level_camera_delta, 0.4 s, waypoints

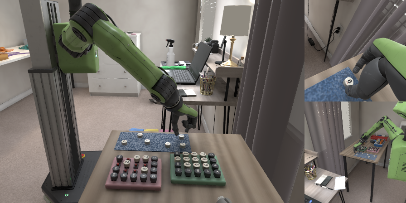R 115 398 703, -2 100 7, 88 -1 47, 17, tips 15 24 125, 15 69 125, 7 44 74, -10 41 66. Base. Camera 434, 0 37 93, 100 -1 0

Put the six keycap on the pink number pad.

R500518501493502498492t500506500i500495500m499500500r500500500 B500500500
